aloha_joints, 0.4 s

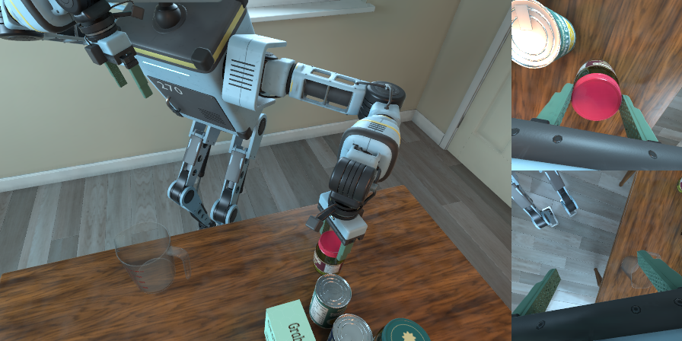R joints 143 5 -72 89 -58 96 -72, 364 81 395, -13 22 -97, 27 95 18, 110. L joints -42 79 74 103 87 -93 -37, 346 601 129, 0 0 -100, -63 -77 0, 65. Torso joints 374. Camera 825 647 777, -64 -34 -69, -48 88 1
[-0.740, 1.376, 1.289, 1.803, 1.517, -1.615, -0.639, 0.59, 2.494, 0.086, -1.260, 1.550, -1.018, 1.671, -1.258, 1.00, 0.374]

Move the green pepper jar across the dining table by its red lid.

[-0.732, 1.454, 1.260, 2.003, 1.547, -1.601, -0.651, 0.51, 2.318, 0.142, -1.274, 1.681, -1.111, 1.420, -1.043, 1.00, 0.374]
